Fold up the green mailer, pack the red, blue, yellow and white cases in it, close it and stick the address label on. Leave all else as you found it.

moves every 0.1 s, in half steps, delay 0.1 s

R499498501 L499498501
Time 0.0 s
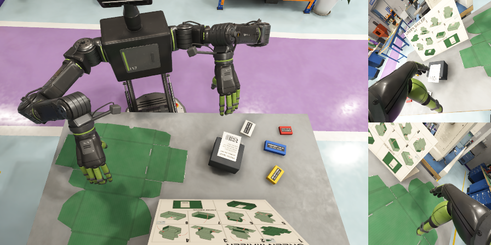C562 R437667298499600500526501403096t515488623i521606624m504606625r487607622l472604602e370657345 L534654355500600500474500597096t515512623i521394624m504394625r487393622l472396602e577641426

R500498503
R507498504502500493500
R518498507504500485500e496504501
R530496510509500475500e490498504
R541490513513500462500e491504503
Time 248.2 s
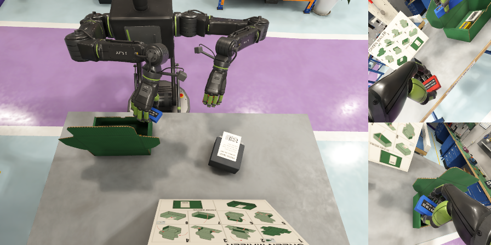C562 R467665345500600500452500412039t515518624i521573626m504573625r487572622l472569609e411629392 L527682375500600500530500595034t514477624i522427625m504427625r487427621l472430609e585655452

B487465490
B489471492
B492478494
B495486496
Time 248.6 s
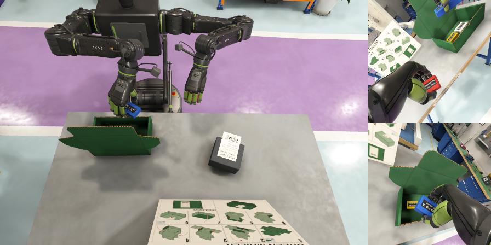C562 R448665349500600500450500414039t515518624i522573626m504573625r487572622l472569609e392629399 L509682378500600500533500594034t514477624i522427625m504427625r487427621l472430609e568655453

B497493499
hold
Rt500525494
hold
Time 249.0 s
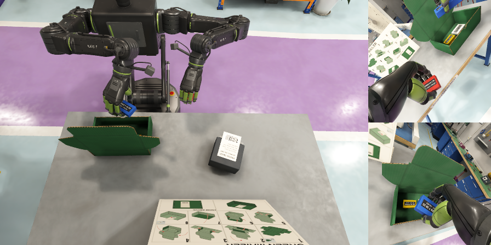C562 R446665350500600500450500414039t515518624i522573626m504573625r487572622l472569609e387629400 L506682378500600500533500594034t514477624i522427625m504427625r487427621l472430609e564655454

hold
hold
Lt503474492
hold
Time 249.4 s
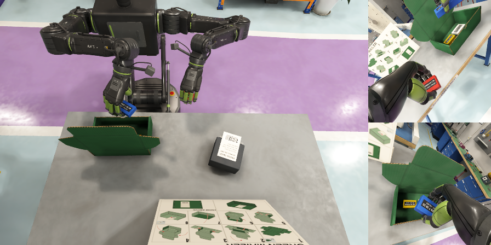C562 R445665350500600500449500414039t515518624i522573626m504573625r487572622l472569609e387629400 L506682378500600500533500594034t515477624i522427625m504427625r487428621l472430609e564655454

hold
R479512490500486500500t500524495l501500501 L463496500500496500500
R458528477500472500500 L429492499500492500500
R445536470499468499500 L412492496500492500500
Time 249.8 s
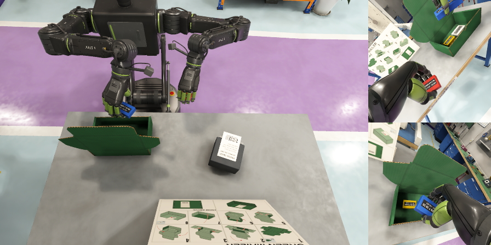C562 R443668349500600500456500410039t515518624i522573626m504573625r487572622l473569609e384630400 L501682378500600500531500595034t515477624i522427625m504427625r487428621l472430609e563654452

R448534472499468499500 L417492495500492500500
R454532475499468501500t501524494i499487497 L419492497500492500500
R456534475499466501500 L426492499497492500500e463470442
R455538474500466500500 L456494501
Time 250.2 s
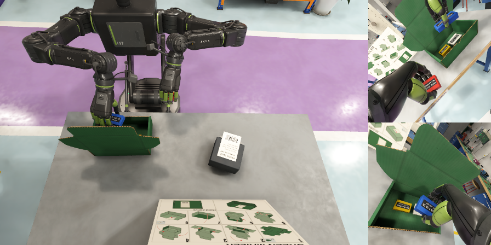C562 R432676342499600500480500402039t515518625i521573626m504573625r487572622l473569610e368636398 L483680377500600500525500597034t516477624i522427625m504427625r487428621l472430609e557649437

R455544474499470499500t501525494i500486497e442530503 L483496503
R466560480499478499500
R478580488500486500500
R489590494500492500500 Lt500474492r500505499
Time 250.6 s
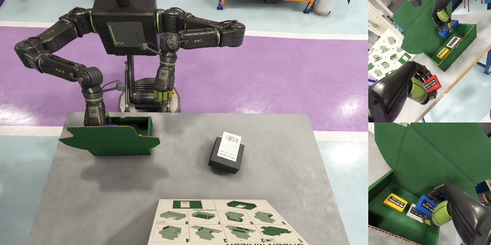C562 R424689337500600500500500400039t515518625i522573626m504573625r487572622l473569610e356643398 L479680377500600499524501597034t516477624i522427625m504427625r487428621l472430609e553646432

R496586499
R500570503l499500500
R500550503t500519496i499489498m501494498r500497499e499520499
R497526503t500507499i500496499m500498499r500499500
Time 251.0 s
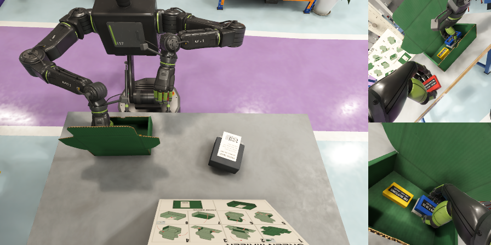C562 R423707336500600500503500400039t515518625i522573626m504573625r487572622l472569610e354654397 L479680376500600499524501597034t515477624i522427625m504427625r487428621l472430609e554646432

Rt500499500i500501500m500501500r500501500l501501500
Rt500497500i500503500m500503500r500504500l500503500
Rt500495500i500505500m500505500r500505500l500505500
Rt500492500i500510500m500509500r500510500l500511500
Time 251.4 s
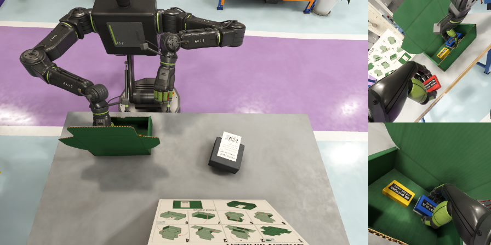C562 R423709336500600500502500400046t515515625i521576626m504576625r487576622l473573610e354655397 L479680376500600499524501597034t515477624i522427625m504427625r487428621l472430609e554646432

Rt500495500i500507500m500507500r500507500l501511499
Rt500498500i500503500l500508499
R499490501t500501500
R499454501
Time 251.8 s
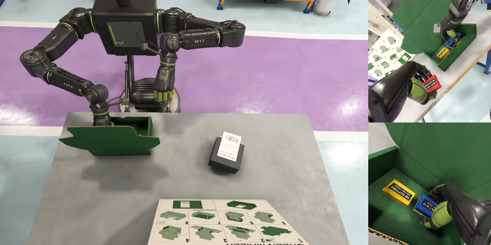C562 R423709336500600500502500400058t515510625i521583626m504583625r487583622l473584609e354655397 L479680376500600499524501597034t515477624i522427625m504427625r487428621l472430609e554646432

R499416501
R497400503
R494406508e498452510
R476422521500496500500
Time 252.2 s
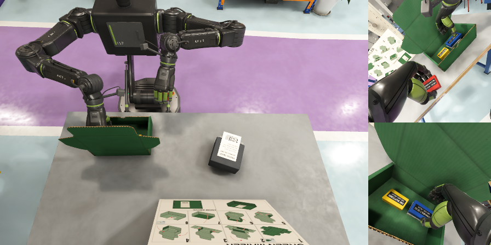C562 R423692337500600500502500400057t515511625i521583626m504583625r487583622l473584609e354648397 L479680377500600499524501597034t515477624i522427625m504427625r487428621l472430609e554646432

R454442536500490500500 L499498501
R437470550500488500500
R427490557500486500500
R426496558500486500500
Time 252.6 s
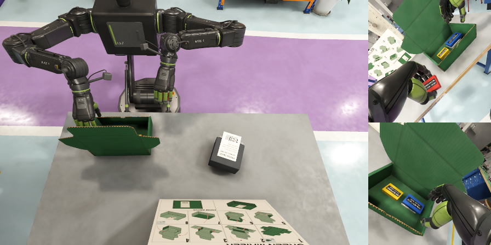C562 R413682345500600500509500400057t515511625i521583626m504583625r487583622l473584609e344643403 L479680376500600499524501597034t515477624i522427625m504427625r487428621l472430609e554646432

R427498560500486500500e419508554 L494498497500498500500
R427498560500486500500e420510561 L472500469500494500500
R426498558500486500500e424516565 L449502438501488499500
R424500557501486501500e431514570 L436504426501486499500
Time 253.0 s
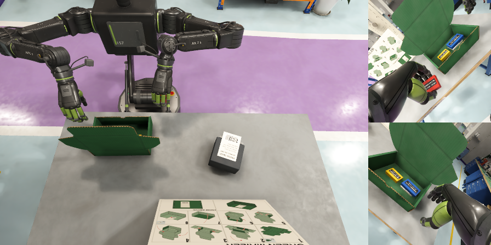C562 R395682360500600499521499402057t515511625i521583626m504583625r487583622l473584609e321646419 L474681369500600500520500598034t515477624i522427625m504427625r487428621l472430609e547644424

R430502554501486501500 L436504426500484500500
R460498536 L437504427497484500500
R488496514 L437504427497486500500
L439504426499486501500
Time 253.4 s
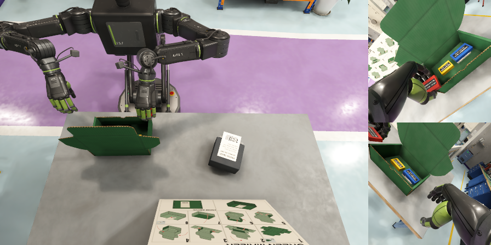C562 R385682367500600500528500404057t515511625i521583626m504583625r487583622l473584609e313648428 L459682353501600500509500600034t515477624i522427625m504427625r487428621l472430609e531642410

L440508427499486501500
L447526437497486500500
L457548450497488500500e440518469
L476572473e466530480
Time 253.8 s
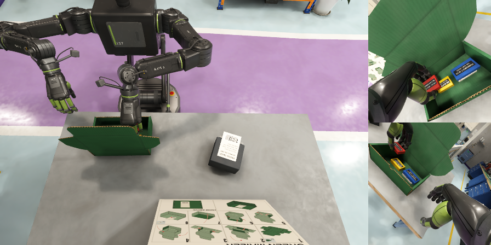C562 R385682367500600500527500404057t515511625i521583626m504583625r487583622l473584609e313648428 L447688338501600500499500600034t515477624i522427625m504427625r487428621l472430609e514645401

L494586491e492540489
L504576501
L503552503t500480495i499512498m500505499r501504499
L500526503t500493499i500504500m500502500r500501500
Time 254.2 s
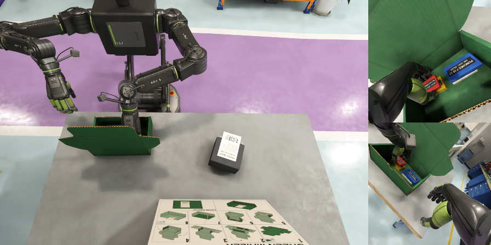C562 R385682367500600500527500404057t515511625i521583626m504583625r487583622l473584609e313648428 L447703337501600500498500600035t515477624i521427625m504427625r487428621l472430609e513651399

L501510504t500501500i500499500m500499500r500499500l500499500
Lt500503500i500497500m500497500r500497500l500496500
Lt500505500i500495500m500495500r500495500l500494500
L501498501t500510500i500492500m500491500r500492500l500488500
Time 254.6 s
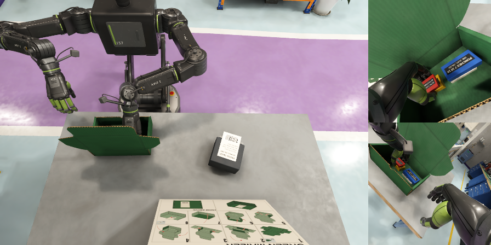C562 R385682367500600500527500404057t515511625i521583626m504583625r487583622l473584609e313648428 L446706337501600500498500600040t515480624i521425626m504425625r487426621l473428609e514653399

Lt500508500i500495500m500495500
Lt500504500
R501498501 L501490501
L503460500
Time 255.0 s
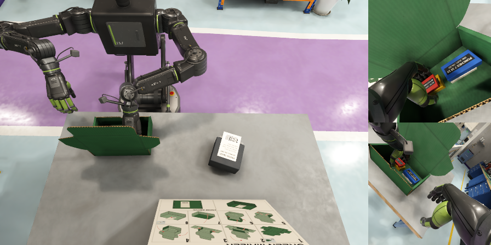C562 R385682367500600500527500404057t515511625i521583626m504583625r487583622l473584609e313648428 L446706337501600500498500600054t515488624i521419626m504419625r487419621l473417609e514653399

L503426500
L501410501e496456507
L500416503e493456507
L501448501
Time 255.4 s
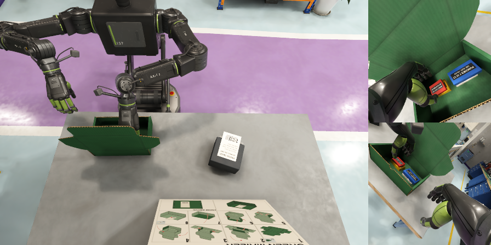C562 R385682367500600500527500404057t515511625i521583626m504583625r487583622l473584609e313648428 L446690337500600499498501600054t515487624i521419626m504419625r487419621l473417609e513647400

L501482501
hold
hold
hold
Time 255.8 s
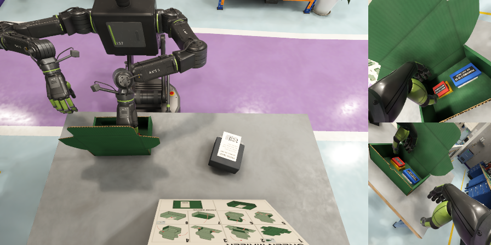C562 R385682367500600500527500404057t515511625i521583626m504583625r487583622l473584609e313648428 L446686337500600500498500600054t515487624i521419626m504419625r487419621l473417609e513643400

hold
R503496503 L504496501
L506498503
R504498501
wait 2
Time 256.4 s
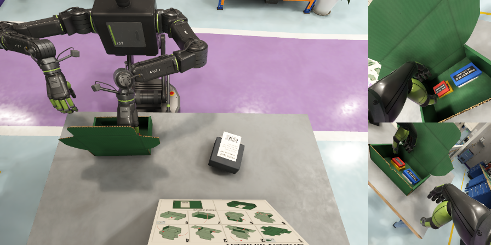C562 R386682367500600500527500404057t515511625i521583626m504583625r487583622l473584609e313648428 L447686337500600500498500600054t515487624i521419626m504419625r487419621l473417609e513643401

hold
R526464483494504500500t500512500i500489500m500488500r500489500l500489500 L528472506500504511500t500494500i500510500m500510500r500505500l500505500
R550430462490510498500 L556448509501508524500
R563418456490512498500t500503500i500499500m500499500r501495500l500495500 L579446512502512531500t500494500i500506499m500505500r500505500l500505500
R560420456490512498500t501512498i499494499m500497500r501497500l500498500 L583458514504514535500t500496500i500503499m500503500r500505500l500505500
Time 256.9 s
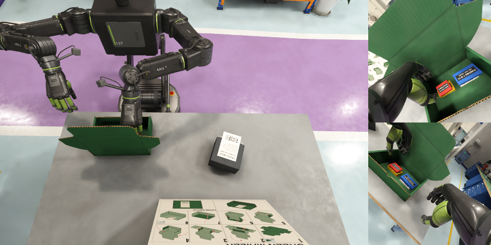C562 R390675362501600496524496403040t515519625i521574626m504574625r487574622l473576609e318644423 L452681338492600500501500600042t515483624i521426626m504427625r487422621l473421609e521644404

R556420454490514498500t500503499i500495499m500498500r500498500 L583464514504514535500t500496500i500501500r500505500l500505500
R553422454490514498500t501513497i500489498m500494499e568450464 L582464510501512535500t500496500e576526555
R554422455489512497500t499497501i500501500m501500500 L583460497498508535500t501495500i500503500m500502500
R554422455487512498500i500503501m500499500 L587458480492502535500t500499500i500501500m500499500
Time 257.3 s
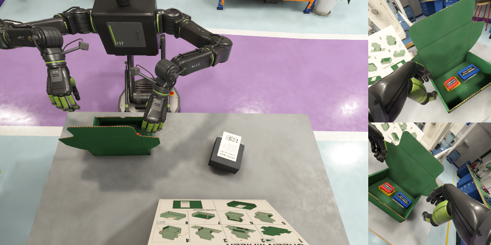C562 R404656350501599489513489401024t516529623i521567624m504571625r487571622l473574609e336632411 L471672340463593504512501599034t515478624i521429625m504429625r487428621l473427609e543651418

R554424453487512498500 L583458459488498534500m500499500
R556430448489510500500 L569458439487496530500i500499500m500499500
R556446437489502500500t500499500 L532462418487504521500
R555462427489494500500 L501468412487510510500
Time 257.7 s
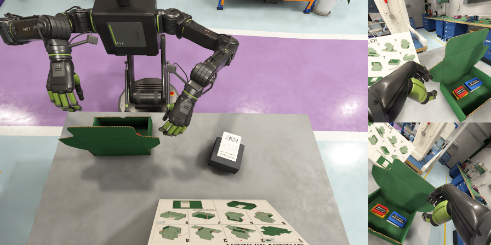C562 R416641340500598481505481402032t515523625i521571626m504570625r487571622l473574609e350625407 L486663332444583497510511599033t515477624i521430625m504429625r487429621l473427609e546655421

R551476417489488503500e584496480 L488482442491508503500
R548484420489486503500m500501500e581504483
R532490455e551506489
R511496489494496500500 L500496506
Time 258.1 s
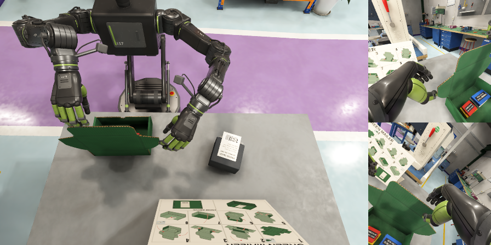C562 R429635320500597474514474404033t515523625i521571626m504571625r487571622l473574609e371624402 L486659319439579496515517597033t515477624i521430625m504429625r487429621l473427609e538655412

hold
hold
hold
R499498501
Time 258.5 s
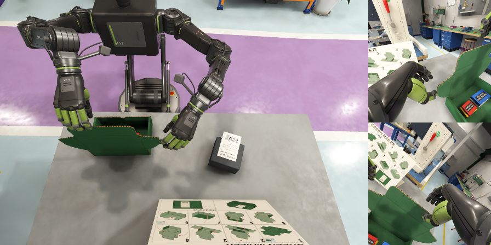C562 R429635320501596472514473405033t515523625i521571626m504571625r487571622l473574609e370624402 L486659319440580495515517597033t515477624i521430625m504429625r487429621l473427609e538655412

L497496503
L494496503
hold
hold
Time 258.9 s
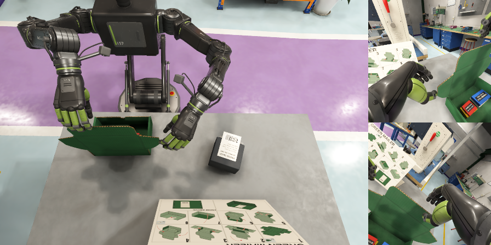C562 R429635320501596472515472405033t515523625i521571626m504571625r487571622l473574609e370624402 L486659319440580495515517597033t515477624i521430625m504429625r487429621l473427609e537655412

hold
hold
R496522499506500500500
R494546497511500500500
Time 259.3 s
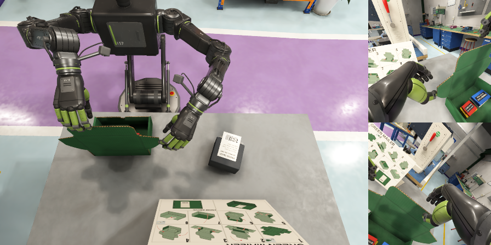C562 R429637320501597474514474405033t515523625i521571626m504571625r487571622l473574609e370625402 L486659319440580495515517597033t515477624i521430625m504429625r487429621l473427609e537655412

R494556494514500500500
R494550494514500500500
R496530499
hold
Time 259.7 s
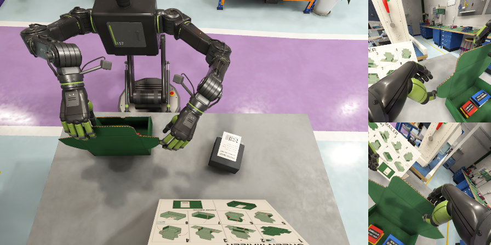C562 R428647319500599483515483403033t515523625i521571626m504571625r487571622l473574609e370630400 L486659319440580495515517597033t515477624i521430625m504429625r487429621l473427609e537655412

hold
Rt500506500i500494500m500496500r500495500l500495500
hold
Rt500505500i500494500m500495500r500494500l500495500
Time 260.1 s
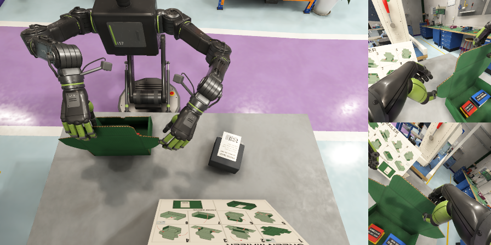C562 R428647319500598483514483403028t515526625i521568626m504569625r487569622l473571609e370630400 L486659319440580495515517597033t515477624i521430625m504429625r487429621l473427609e537655412

Rt500505500i500494500m500495500r500494500l500495500
Rt500505500i500494500m500496500r500494500l500495500
Rt500505500i500494500m500495500r500494500l500495500
Rt500505500i500493500m500495501r500494500l500495500
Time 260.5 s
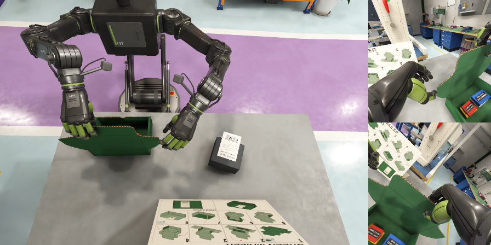C562 R428647319500598483514483403015t515532625i521560626m504563625r487561622l473565609e370630400 L486659319440580495515517597033t515477624i521430625m504429625r487429621l473427609e537655412

Rt500505500i500493500m500495500r500494500l500495500
Rt500505500i500493500m500495500r500494500l500495500
Rt500505500m500494500r500494500l500495500
R499498504497500500500t500501500i500497499m500495500l500495500
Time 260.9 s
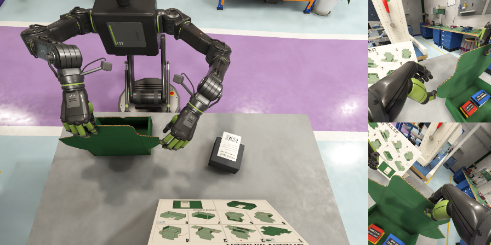C562 R428647319500598483514483403003t515537625i521554627m504557626r487554622l473558609e370630400 L486659319440580495515517597033t515477624i521430625m504429625r487429621l473427609e537655412

R497498508486500500500m500494500l500495500
R496500515470500498500t501513496i499491497m500498499r500496500l500493500e446502508
R497504525462500498500t502524491i498486495m501497497
R497506531462500498500t504531486i498481492m501496496r501495498
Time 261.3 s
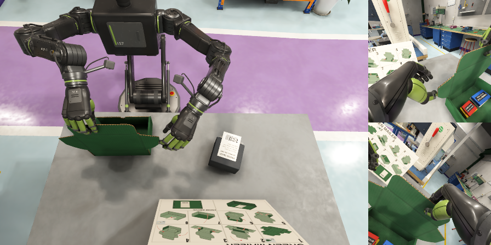C562 R428648320501595468514468406000t515538625i521553626m504552625r487550623l472551609e364630401 L486659319440580495515517597033t515477624i521430625m504429625r487429621l473427609e537655412

R497510528463500500500r502494497
R497514523460500499500l501498499
R497518520462502498500
R497522517462502498500r501495498
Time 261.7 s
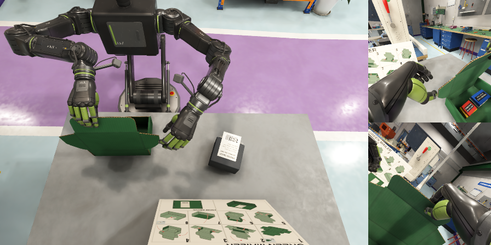C562 R428649326501579439514439422000t515539625i520552626m505551624r488549622l472550609e352634402 L486659319440580495515517597033t515477624i521430625m504429625r487429621l473427609e537655412

R496526515462500498500e482530496
R496530513462500498500e489530494
R496534510462502498500e493540490
R496536510463502500500
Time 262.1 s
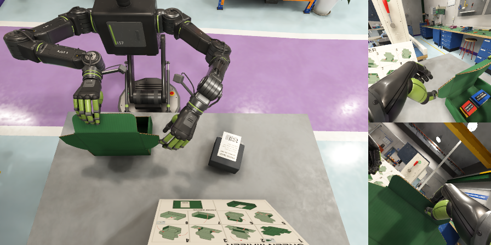C562 R428651329502560420514421441000t515540624i520552626m505552624r488549623l472550609e349637402 L486659319440580495515517597033t515477624i521430625m504429625r487429621l473427609e537655412

R496538507463502500500t503528487r501493496
R496540504462502498500
R496544501463502497500e516550485
R494544500465504498500t503527487i500480491m500497499r501494497
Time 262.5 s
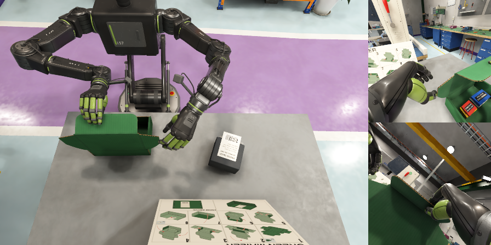C562 R428657331503530405513405470000t515540624i520553626m505552624r487549622l473548609e349650399 L486659319440580495515517597033t515477624i521430625m504429625r487429621l473427609e537655412

R494542497463504500500
R494542491463502500500
R494542489467502498500
R494538489476502498500t502521491i500483493m500497499r501495498e526536489
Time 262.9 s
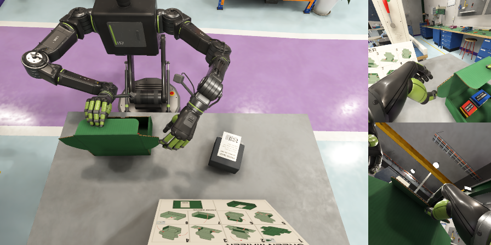C562 R429661330503505400513401496000t515540624i519554626m505553624r487550622l473548609e352657397 L486659319440580495515517597033t515477624i521430625m504429625r487429621l473427609e537655412

R494530491489502500500t501507497i501494498m500498499r501498499
Rt500498500i501500500m500500499r500500499l500501500
Rt500496500i502501499m500501499r500502499l500504500
Rt499495500i500504500m500502499r500504500l499505500
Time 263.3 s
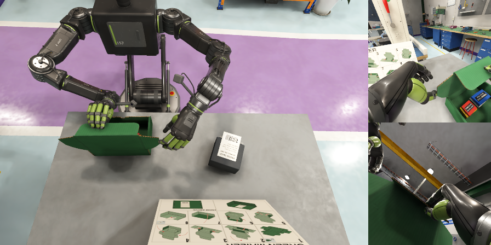C562 R429664330504495400512401505003t515539624i518558627m504556625r486553623l473549609e355662396 L486659319440580495515517597033t515477624i521430625m504429625r487429621l473427609e537655412

Rt500493500i501509499m500506499r501510500l499513501
Rt500495500i501504498m500506500r501508499
Rt500498500i502500497m500504500r501508499l500507500
Rt500498500i502498497m500503500r502506498l500505500
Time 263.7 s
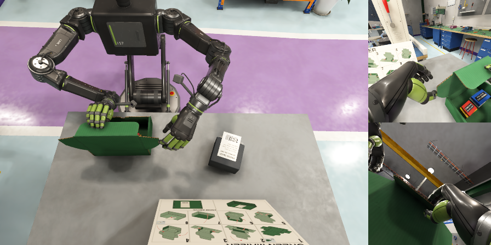C562 R428665329503496400512401504019t515532624i519567626m504565625r487564622l472562609e355662396 L486659319440580495515517597033t515477624i521430625m504429625r487429621l473427609e537655412

R496506501506502494500i502497498r501501499
R497512506513502487500t500497500i502498498m500503500r500500499l500504500
R497514508516502485500i501496499r499499501l500503500
R496514507517502486500t500494500i501500499m500505500r500504501l500506500
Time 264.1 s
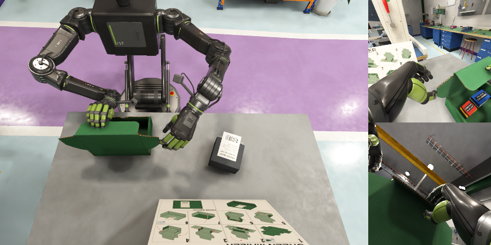C562 R428667331503503400504400497024t515530624i522569624m504570625r487567621l472567609e355664396 L486659319440580495515517597033t515477624i521430625m504429625r487429621l473427609e537655412

R496516504524502490500
R496518499534502498500t500492500i500503499m500507499r500507499l500507500e491494503
R496518496538502502500i500502500m500505499r500505499l500505500e489484503
R496518499538502502500t500492500i499505500m500506499r500508499l500508500e490484501
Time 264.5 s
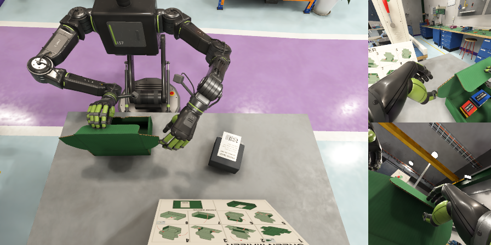C562 R428670331503521402500402479038t515523624i523574624m504578625r488574622l472573609e354664396 L486659319440580495515517597033t515477624i521430625m504429625r487429621l473427609e537655412

R497520500535500502500e493490501
R497514497530500502500t500493500i498503500m500504499r500505500l500507500e494488503 Le500494500
R497514494521502502500i499501501m500502500r500501500l500504500
R496514496514502500500i499500501m500499500
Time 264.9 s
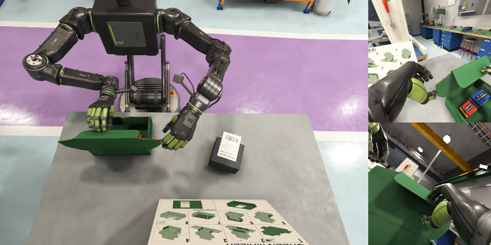C562 R428675332503544410501410457056t515514624i521584625m504587624r488581621l472583610e352660397 L486659319440580495515517597033t515477624i521430625m504429625r487429621l473427609e537655412

R497510497i499497501
R497502503i499496500m500496500
R497474523507502502500i500495500m500495501
R495446547510500502500t500505500i500495500m500494501r500495500l500496500e491462506
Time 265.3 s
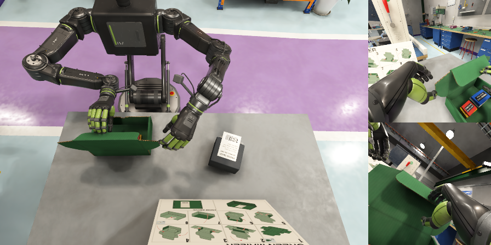C562 R428674334502547412501412453055t515513624i520582625m504585625r488581621l472583610e351659397 L486659319440580495515517597033t515477624i521430625m504429625r487429621l473427609e537655412

R495436564516500502500i501495500m500490500e486452508
R496442565520500500500t501500500i501500500m500501500r500497500e491454508
R498466541514500500500t501505500i500497500m500501500e499476504
R498486516t500507500i500495500m500499500r500499500l500499500e499490501
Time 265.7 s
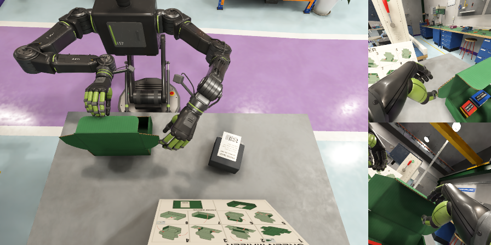C562 R428663345503556417501417444048t515516624i521579625m504581625r488577621l472579609e349652399 L486659319440580495515517597033t515477624i521430625m504429625r487429621l473427609e538655412

Rt500507499r500497500l500497500
Rt500506499i500495499m500496499r500499500l500499500
Rt500496500i500501500m500496500
Ri500502500
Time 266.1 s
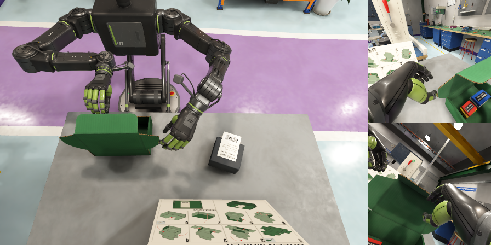C562 R428663346502557418501418443035t516524623i521573625m504577625r488575621l472577609e349650399 L486659319440580495515517597033t515477624i521430625m504429625r487429621l473427609e537655412

R496498501
hold
hold
hold
R476496501513496493500t500502500i500499500m500499500r500496500l500496500
